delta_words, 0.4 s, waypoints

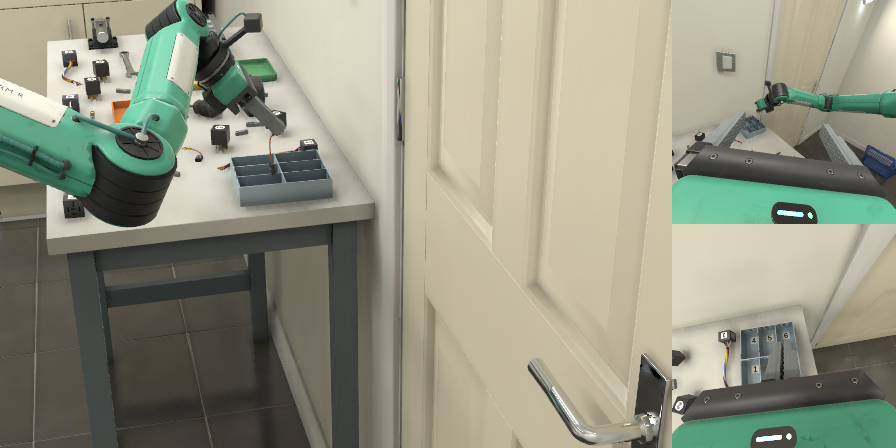R -103 593 1613, 65 75 13, 21 -1 -98, 2. L -533 366 1778, 82 7 -57, -57 -2 -82, 110. Camera 714, -1 43 90, 100 2 0

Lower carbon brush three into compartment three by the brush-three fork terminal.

R down 3 open 1 L right 0
